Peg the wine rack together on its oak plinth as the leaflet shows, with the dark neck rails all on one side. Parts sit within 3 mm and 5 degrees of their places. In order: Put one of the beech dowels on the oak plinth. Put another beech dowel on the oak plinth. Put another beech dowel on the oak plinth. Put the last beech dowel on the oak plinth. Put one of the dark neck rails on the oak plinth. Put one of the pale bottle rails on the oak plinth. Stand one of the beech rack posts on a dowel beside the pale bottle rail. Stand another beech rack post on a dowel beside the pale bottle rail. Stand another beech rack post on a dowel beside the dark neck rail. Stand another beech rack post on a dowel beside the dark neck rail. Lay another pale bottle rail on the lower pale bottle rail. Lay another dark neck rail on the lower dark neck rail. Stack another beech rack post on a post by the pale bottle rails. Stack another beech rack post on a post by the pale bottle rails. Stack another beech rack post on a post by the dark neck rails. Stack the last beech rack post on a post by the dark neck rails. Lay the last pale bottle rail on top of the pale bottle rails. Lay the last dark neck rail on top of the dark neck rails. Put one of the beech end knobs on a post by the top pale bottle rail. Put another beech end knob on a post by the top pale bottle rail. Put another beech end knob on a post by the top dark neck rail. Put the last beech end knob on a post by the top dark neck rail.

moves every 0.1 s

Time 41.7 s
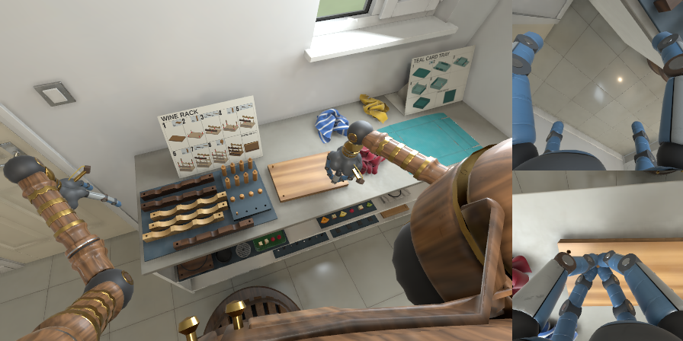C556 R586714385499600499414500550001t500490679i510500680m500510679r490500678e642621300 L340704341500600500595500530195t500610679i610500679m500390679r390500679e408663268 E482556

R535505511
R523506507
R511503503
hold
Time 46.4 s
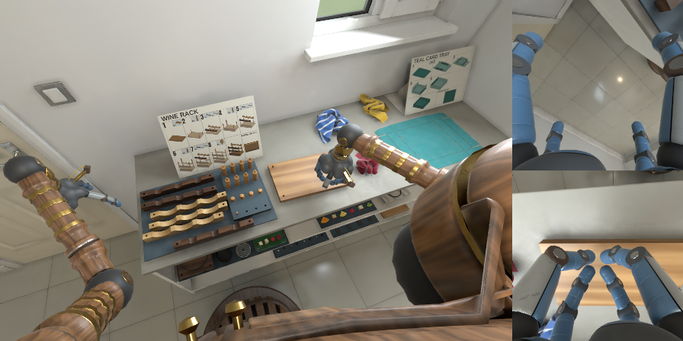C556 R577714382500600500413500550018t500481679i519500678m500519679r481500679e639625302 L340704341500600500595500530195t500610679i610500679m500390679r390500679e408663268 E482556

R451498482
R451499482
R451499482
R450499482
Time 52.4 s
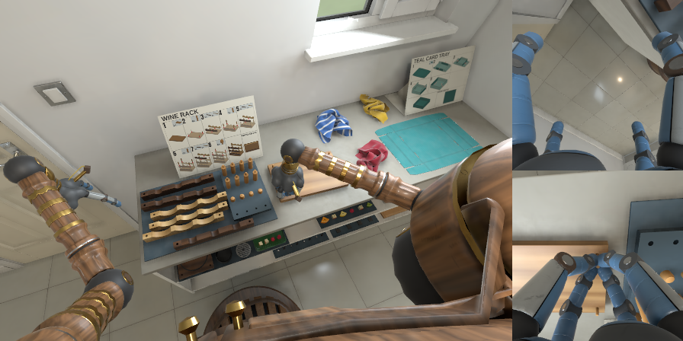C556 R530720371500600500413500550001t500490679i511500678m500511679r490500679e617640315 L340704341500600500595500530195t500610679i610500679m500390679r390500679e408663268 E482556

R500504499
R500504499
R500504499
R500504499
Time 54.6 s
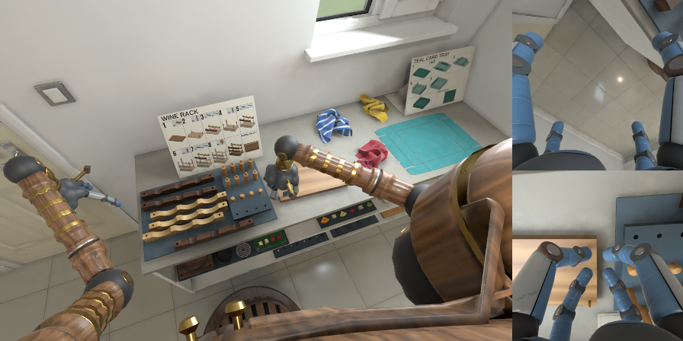C556 R523715371500600500413500550036t500471679i527500678m500528678r473500679e614640318 L340704341500600500595500530195t500610679i610500679m500390679r390500679e408663268 E482556

R452484497t500494500
R448487497500499500500
R447489497
R448491496e457502525
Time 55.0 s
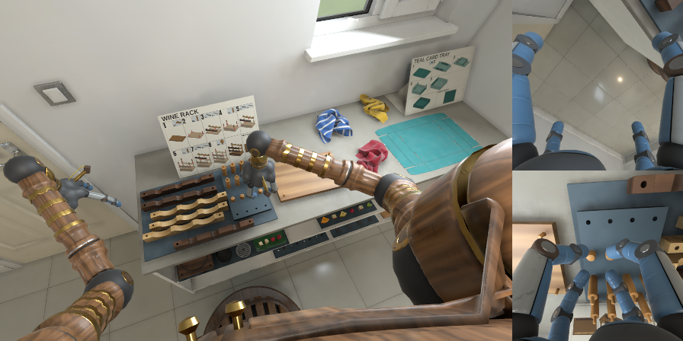C556 R500709370501600499413501549044t500468679i532500679m500532679r468500679e598643328 L340704341500600500595500530195t500610679i610500679m500390679r390500679e408663268 E482556

R448491496e457500524
R448492497e455499522
R448493497e454498520
R448493497e454496518
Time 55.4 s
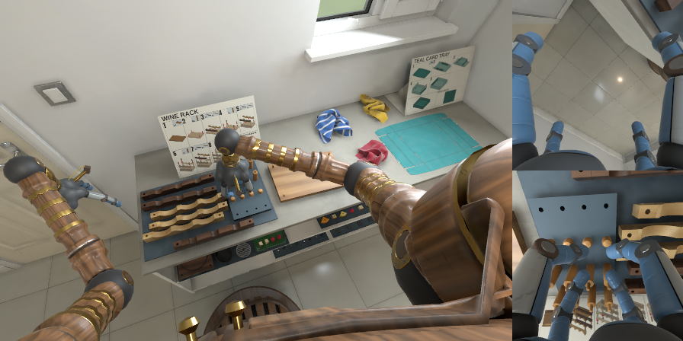C556 R479707369501600499413501549045t500468679i532500679m500532679r468500679e578643339 L340704341500600500595500530195t500610679i610500679m500390679r390500679e409663268 E482556

R448493497e453494517
R448494497e453492515
R448496497501499501500e452490513
R448497498e451489511
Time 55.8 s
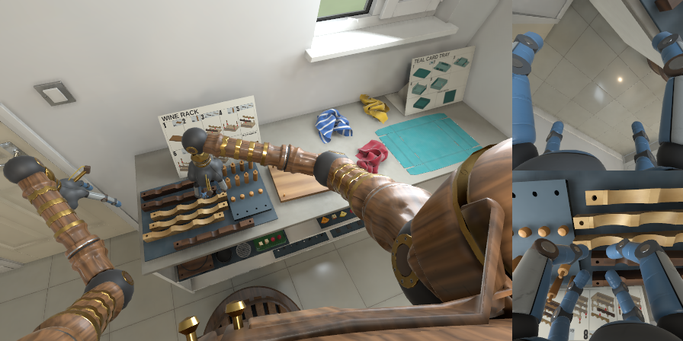C556 R452704368502600499412502548045t500468679i532500679m500532679r468500679e556639345 L340704341500600500595500530195t500610679i610500679m500390679r390500679e409663268 E482556

R448498498e451488508
R449501498e451487505
R450505498e451487502
R452512499e452489497
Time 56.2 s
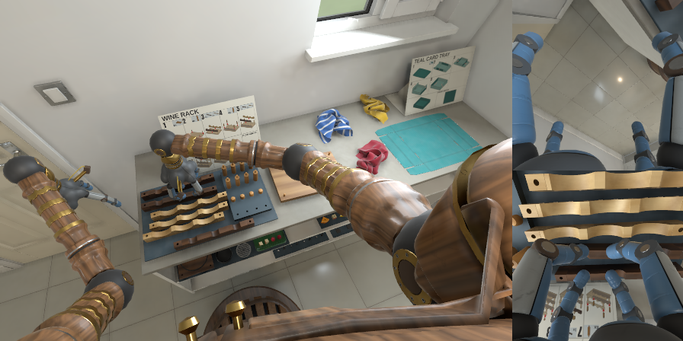C556 R429706367502600499412502548045t500468679i532500679m500532679r468500679e533633348 L340704341500600500595500530195t500610679i610500679m500390679r390500679e409663268 E482556

R458518499e457491493
R474521499e471496493
R489520501e486500494
R498512502
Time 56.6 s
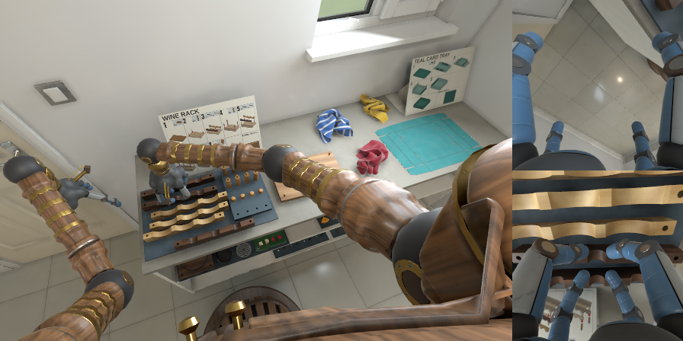C556 R418715366502600499412502548045t500468679i532500679m500532679r468500679e519631345 L341704341500600500595500530195t500610679i610500679m500390679r390500679e410663268 E482556

hold
hold
hold
hold
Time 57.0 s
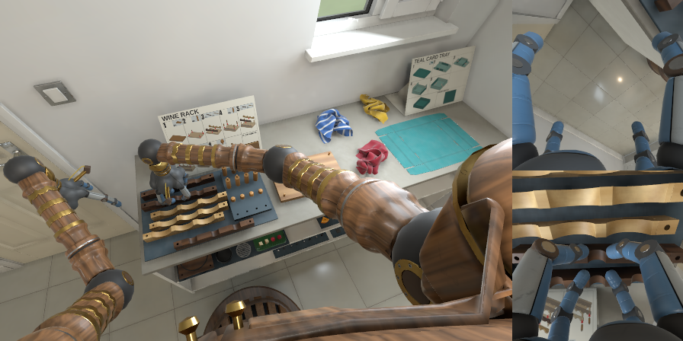C556 R418716366501600500412500548045t500468679i532500679m500532679r468500679e519632345 L340704341500600500595500530195t500610679i610500679m500390679r390500679e409663268 E482556

hold
R503499500
hold
hold
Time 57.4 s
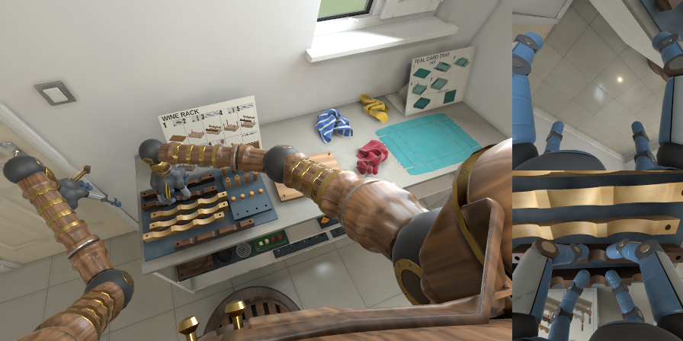C556 R418716367500600500412500548045t500468679i532500679m500532679r468500679e520632345 L340704341500600500595500530195t500610679i610500679m500390679r390500679e409663268 E482556

hold
hold
R501508500
R501518501499499501500
R502521500
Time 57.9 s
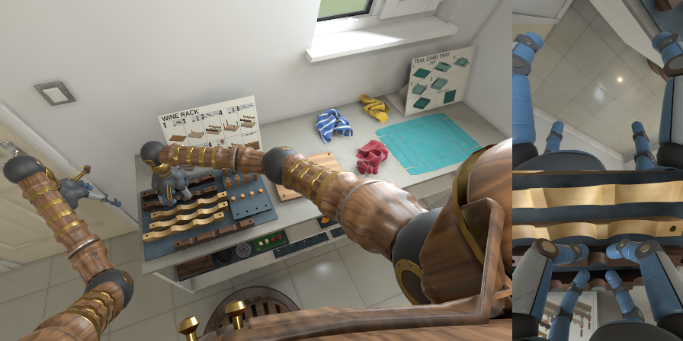C556 R418719367500600500412500548045t500468679i532500679m500532679r468500679e519633343 L340704341500600500595500530195t500610679i610500679m500390679r390500679e409663268 E482556

R502519500t500503500i498500500m500497500r503500500
R501512499t500505500i496500500m500495500r505500500
R501504499t500505500i496500500m500495500r505500500
Rt500505500i495500500m500495500r505500500
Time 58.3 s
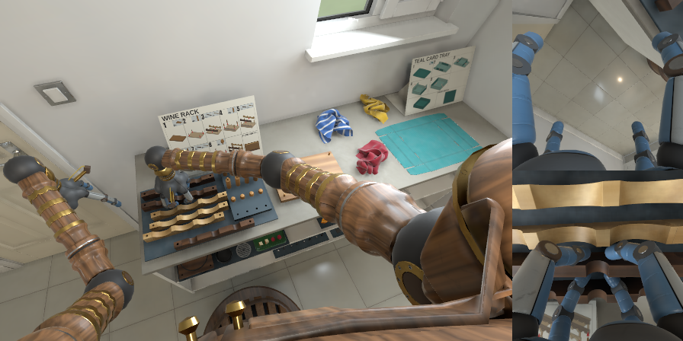C556 R418726367500600499412500547038t500471679i530500679m500529679r471500679e518634342 L340704341500600500595500530195t500610679i610500679m500390679r390500679e409663268 E482556

Rt500501499i499500499m500498499r502500499
Rt500504498i495500498m500494497r506500497
R501497499t500507496i491500495m501490494r510499494
R501489499i491501496m501491496
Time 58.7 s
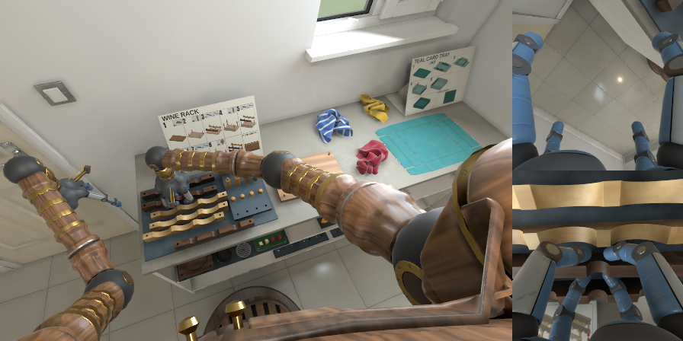C556 R418726367500600499412500547032t500474678i526499678m499525678r474501678e518634342 L340704341500600500595500530195t500610679i610500679m500390679r390500679e409663268 E482556

R502478500m502493497r508498496
R504465500i493503497r507497497e505490511
R508455500m502493497r508496497e509488514
R517453501t500507497i492503496m502492496r509495496e516490514
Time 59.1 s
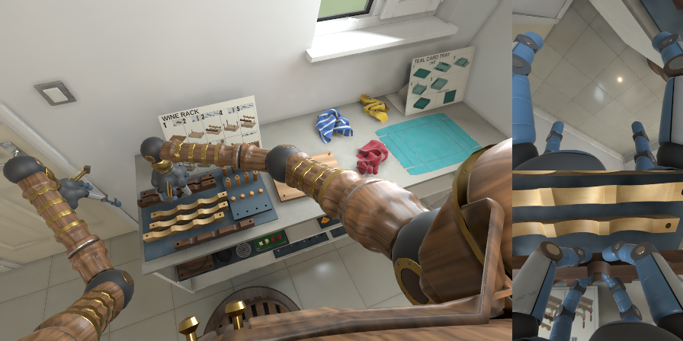C556 R420712367499600500412499547030t500475678i525498677m499525677r475502677e523632346 L341704341500600500595500530195t500610679i610500679m500390679r390500679e409663268 E482556

R525456502t500508496i490504495m503490495r511495495e523493513
R536465503e531499511
R545476504e537504507
R550487504e541507502
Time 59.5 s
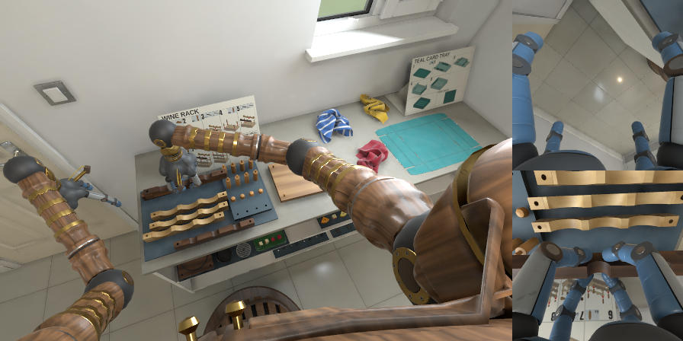C556 R434696369499600500412499547030t500475678i525499677m499524677r475502677e538632350 L341704341500600500595500530195t500610679i610500679m500390679r390500679e409663268 E482556

R552496504e542509498
R552502504r511494494e542510494
R553506504e542510492
R553507505500501499500i490505496m504490496r511493495e542509490
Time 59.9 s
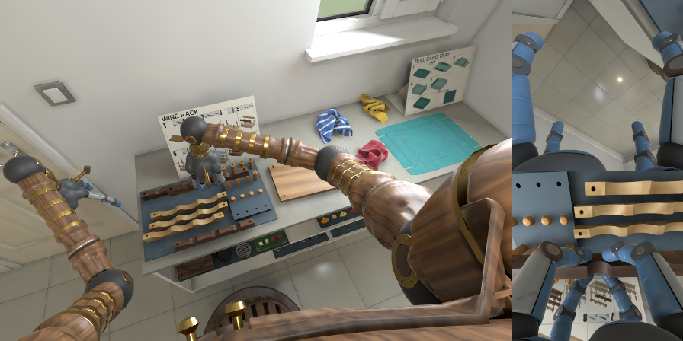C556 R457696371499600500412499547030t500475678i525499677m499524677r475502677e559637347 L340704341500600500595500530195t500610679i610500679m500390679r390500679e409663267 E482556

R552508505e541509488
R552508505e540507487
R553508504e540505485
R552507504e539503484
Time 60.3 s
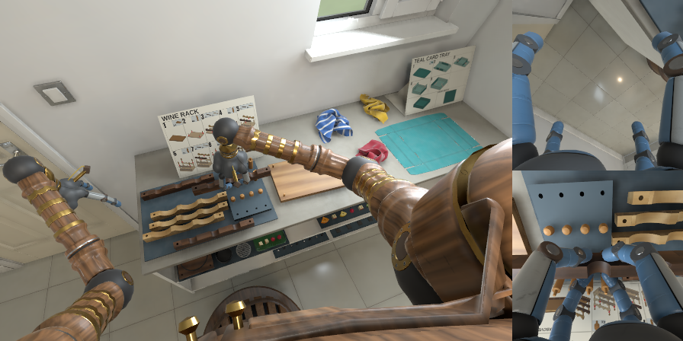C556 R477699374499600500412499548030t500475678i525499677m499524677r475501677e579641340 L340704341500600500595500530195t500610679i610500679m500390679r390500679e409663268 E482556

R552507504i490506495m505490495r511492495e537502483
R552507504499501499500e537501483
R552507504e536498483
R551507505
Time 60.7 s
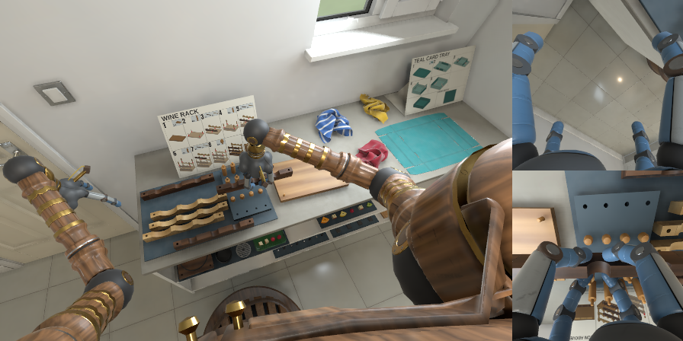C556 R502703376499600500413499549030t500475678i525499677m499524677r475501678e597642331 L340704341500600500595500530195t500610679i610500679m500390679r390500679e408663268 E482556

R551507505r511491494
R551507504
R551506504
R551506504
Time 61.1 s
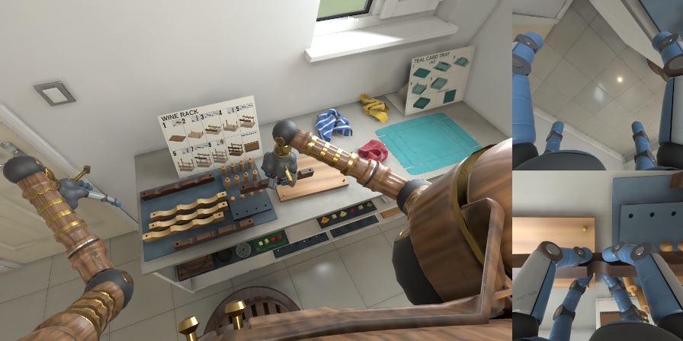C556 R525707379499600500413499549030t500475678i525499677m498524677r475501678e612640320 L340704341500600500595500530195t500610679i610500679m500390679r390500679e408663268 E482556

R551506504e528489482
R551506504i490507495m506491495e527488483
R550507504500501499500e524490482
R549506504e521491482
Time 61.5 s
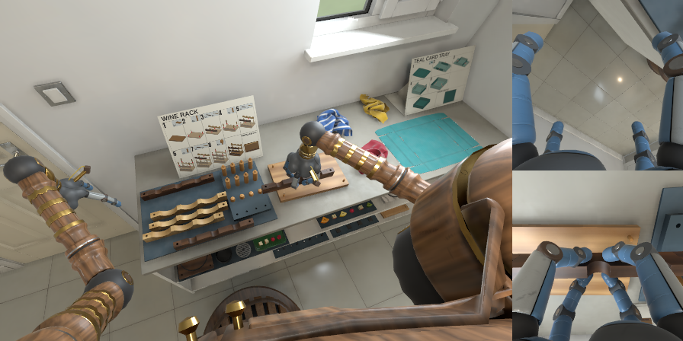C556 R548711381500600500413500549030t500475678i525499677m499524677r475501677e625636311 L340704341500600500595500530195t500610679i610500679m500390679r390500679e408663268 E482556

R546505504e519491484
R537504503e514492489
R525503502
R512500500m507491496
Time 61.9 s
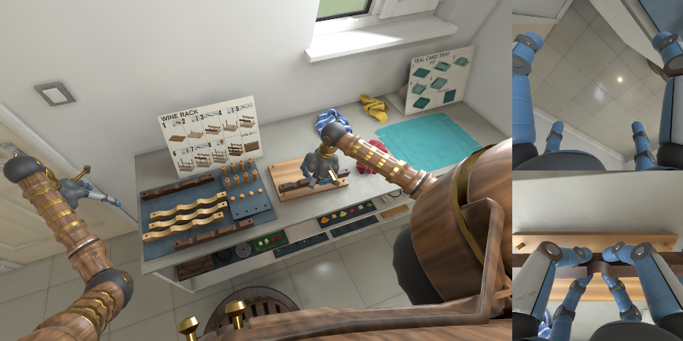C556 R564713383500600499413500549030t500475678i525499677m498524677r475501677e632633304 L340704341500600500595500530195t500610679i610500679m500390679r390500679e408663268 E482556

R503499499
hold
R499498499
hold
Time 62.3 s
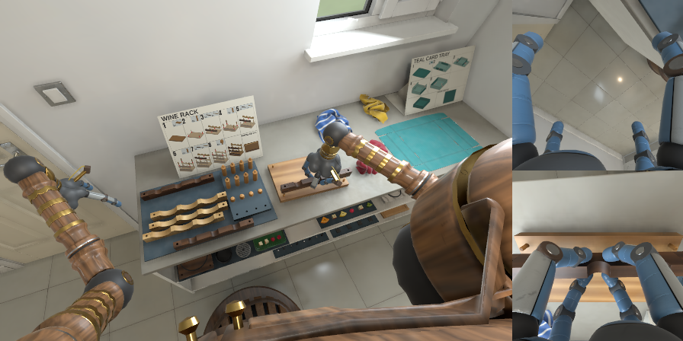C556 R565713383500600499413500549030t500475678i525499677m499525677r475501677e632632304 L340704341500600500595500530195t500610679i610500679m500390679r390500679e408663268 E482556

hold
Rt499508496m508491495
R498498498
hold
hold
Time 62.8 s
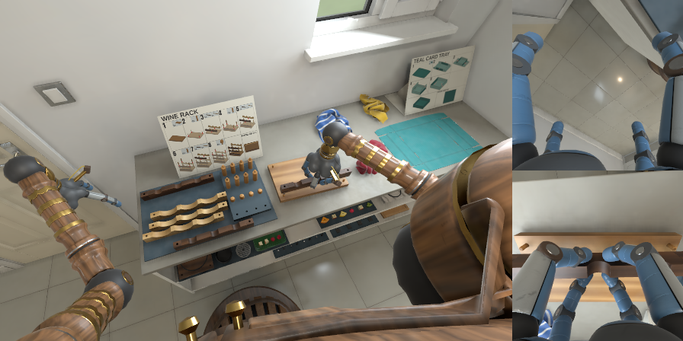C556 R565713383500600499413500549030t500475678i525499677m499524677r475501677e632632304 L340704341500600500595500530195t500610679i610500679m500390679r390500679e408663268 E482556

R499499499
hold
R500500498
R501502497500500501500
R501503496
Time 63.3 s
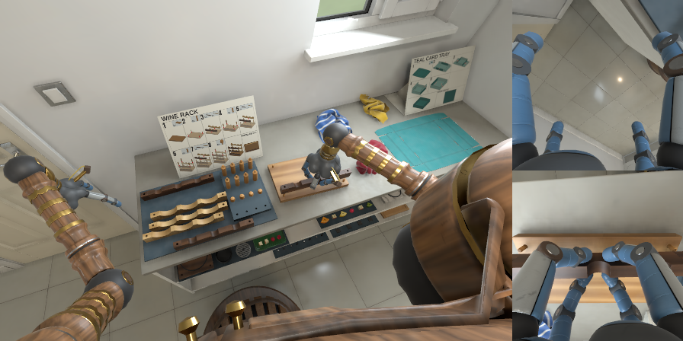C556 R565714382499600499413500550030t500475678i525499677m499524677r475501677e632633303 L340704341500600500595500530195t500610679i610500679m500390679r390500679e408663268 E482556

R501503496500500501500
R501503496t499509496i490508495m509491496
R501503496500500501500
R500503497
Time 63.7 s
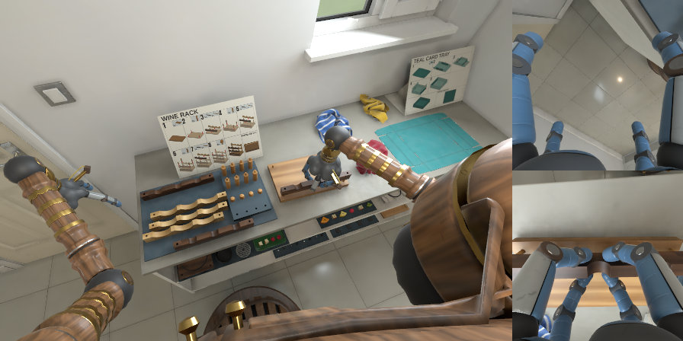C556 R565716381498600499413498549030t500475678i525499677m499525678r475501677e632634301 L340704341500600500595500530195t500610679i610500679m500390679r390500679e408663268 E482556

R500503498
R500504498500501500500
R500504498
R499503499
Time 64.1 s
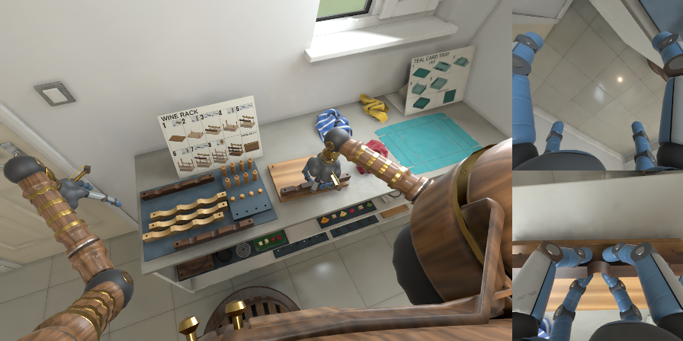C556 R566718381498600499414498550030t500475678i525499677m499525678r475501677e632635300 L340704341500600500595500530195t500610679i610500679m500390679r390500679e408663268 E482556

R499503499
R499503498
R500503498
R500503499
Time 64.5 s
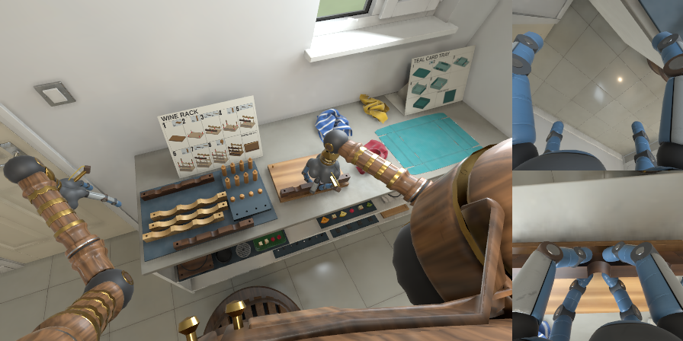C556 R566720381498600499414498550030t500475678i525499677m499525678r475501677e632635300 L340704341500600500595500530195t500610679i610500679m500390679r390500679e408663268 E482556

R500503499
R499503499
R500503499
R500503499
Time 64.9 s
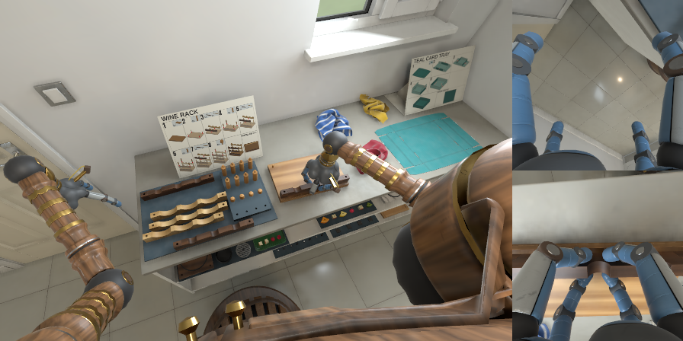C556 R566722381498600499414498550030t500475678i525499677m499525678r475501677e631636300 L340704341500600500595500530195t500610679i610500679m500390679r390500679e408663268 E482556

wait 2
Rt499506497i493504497m504494497r507496497
Rt500501499i498501499m501498499r502499499
Rt500499500i501500500m500501500r499500500
Rt500498500i502500500m501502500r499499500
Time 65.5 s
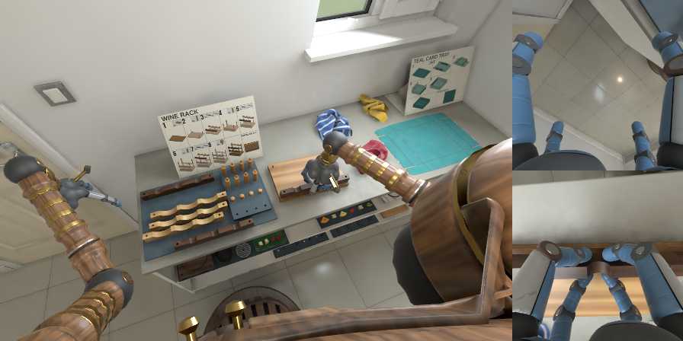C556 R566722381498600499414498550032t500474678i525499677m498525678r474502678e631636300 L340704341500600500595500530195t500610679i610500679m500390679r390500679e408663268 E482556

Rt500498500i502501500m501502500r498499500
Rt500498500i503501500m501503500r497499500
Rt500494500i506501500m501506500r494499500
R500496499t500493501i507501501m501506501r493499501
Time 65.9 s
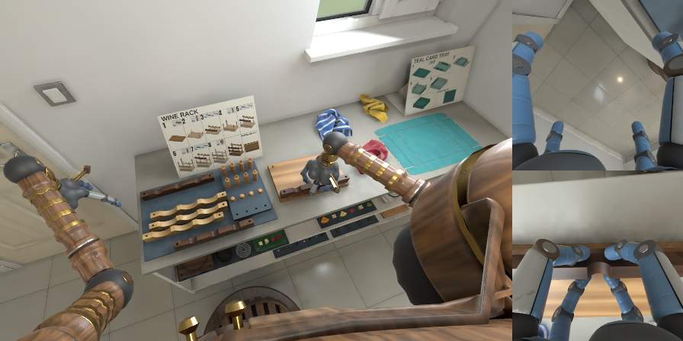C556 R566723381498600499414498550042t500469678i530499678m499530678r470501678e631636300 L340704341500600500595500530195t500610679i610500679m500390679r390500679e408663268 E482556

R499483499t500495501i505501501r495499501
R498471499t500502500i499501501m501499501r501499501
R489473497t500509500i492500501m501492501r508499501
R476480495t500512500i489500500m500489500r511500500
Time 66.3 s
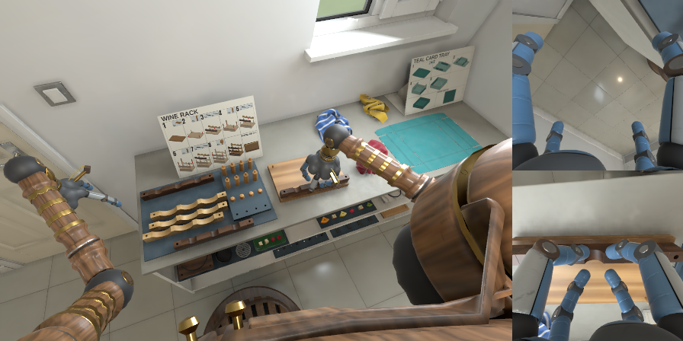C556 R562712380498600499414498550037t500472679i529500679m500529679r471500679e632634301 L340704341500600500595500530195t500610679i610500679m500390679r390500679e408663268 E482556

R462487493499499500500t500512500i488500500m500488500r513500500
R452491492t500503498i494500497m500494497r507500497
R448493492500499500500t500511494i482500491m500482491r518500491
R448494491t500501500i499500500m500499500r501500500e474508525
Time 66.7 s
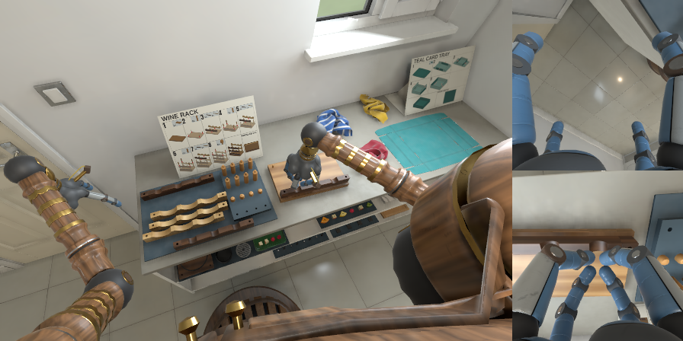C556 R541709377498600499413499549010t500483675i514500674m500513674r486500674e624638309 L340704341500600500595500530195t500610679i610500679m500390679r390500679e408663268 E482556

R448496490500499500500t500507498i491500496m500491496r509500496
R449497491t500512493i483500489m500483489r517500489
R449498491501499500500t500497502i504500503m500504503r496500503
R449499491t500495503i506501504m500505504r495501504
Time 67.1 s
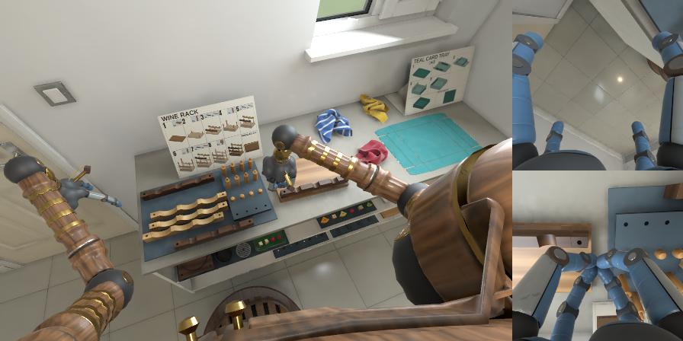C556 R518708374498600499412499548008t500485676i513499675m500513675r487499675e611642320 L340704341500600500595500530195t500610679i610500679m500390679r390500679e408663268 E482556

R448499491500499500500m500505503r495501503
R449499491i502500501r498500501
R448499491501499500500t500506498i492500496m500492496r508500496e461504522
R449499491t500499502i502500502m500503502r497500502e460502522
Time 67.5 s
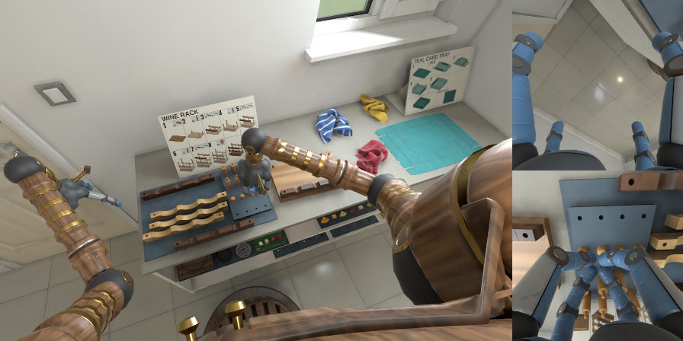C556 R495707370499600499412500547007t500485677i513500676m500513676r487500676e594645329 L340704341500600500595500530195t500610679i610500679m500390679r390500679e408663268 E482556

R449499491501499500500t500501499i498500499m500498499r502500499
R449500491t500497502i505500503m500505503r495500503
R449500491501499501500t500498501
R449500491501498501500r496500502e456496516
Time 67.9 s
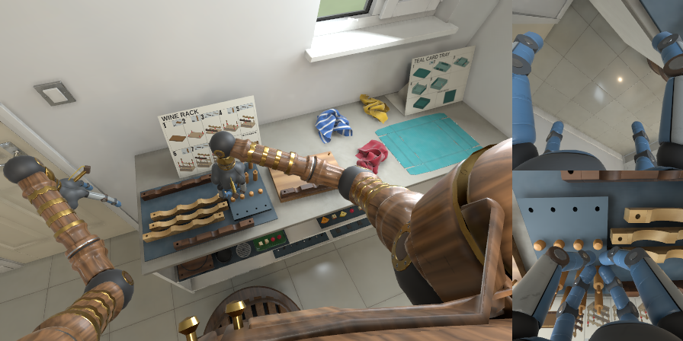C556 R472708366500600499411501545015t500482679i517500678m500517678r483500679e574646337 L340704341500600500595500530195t500610679i610500679m500390679r390500679e409663268 E482556

R449501492e456494515
R450501492e455494512
R451502492501499501500e455493510
R454503493e457492507
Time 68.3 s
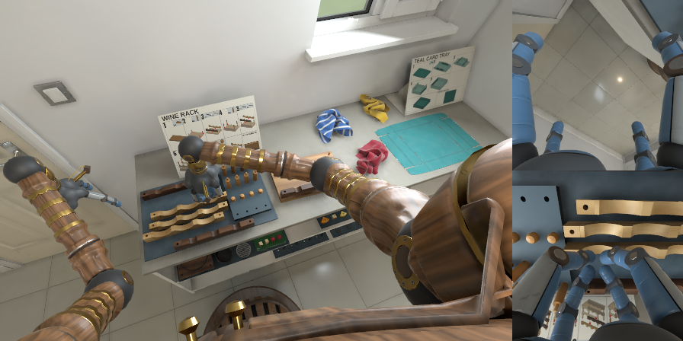C556 R449709363501600499410501544016t500482679i518500679m500518679r482500679e553642342 L340704341500600500595500530195t500610679i610500679m500390679r390500679e409663268 E482556

R464504494e466493504
R477504496
R490502498
R499500500
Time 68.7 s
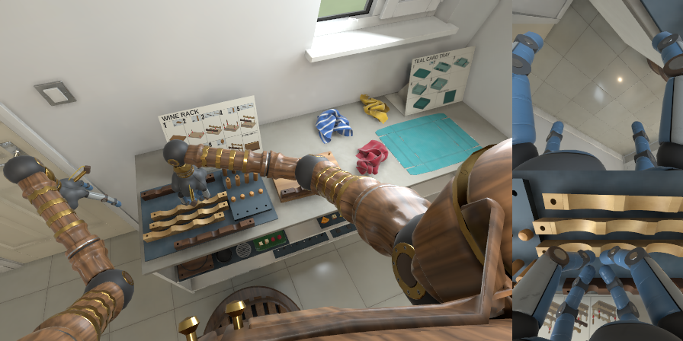C556 R440711361500600500410501544016t500482679i518500679m500518679r482500679e543641343 L340704341500600500595500530195t500610679i610500679m500390679r390500679e409663268 E482556

hold
hold
hold
hold
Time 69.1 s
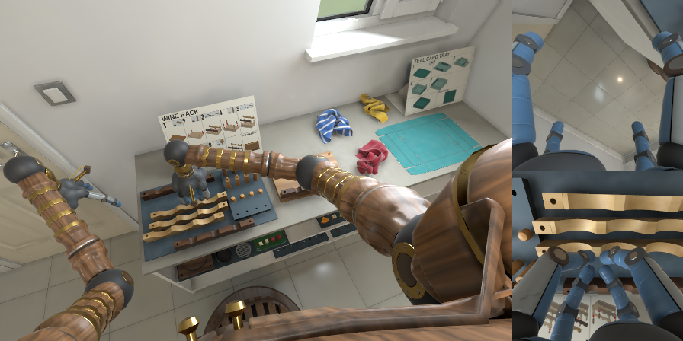C556 R440711361500600500410500544016t500482679i518500679m500518679r482500679e543641343 L340704341500600500595500530195t500610679i610500679m500390679r390500679e409663268 E482556

R502499500
R503500500
hold
hold
hold
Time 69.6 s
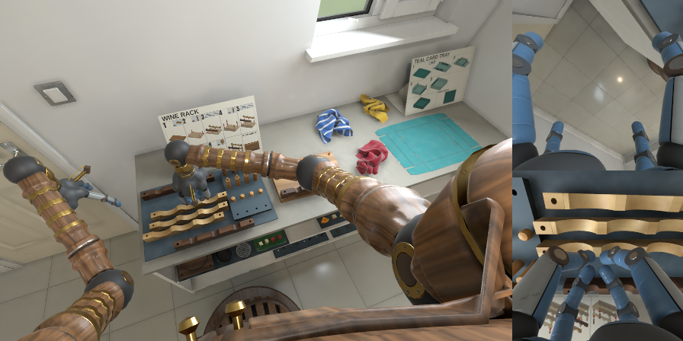C556 R440711362500600500410500544016t500482679i518500679m500518679r482500679e543641343 L340704341500600500595500530195t500610679i610500679m500390679r390500679e409663268 E482556

R502509499
R502519500500500499500
R502520499
R501516499
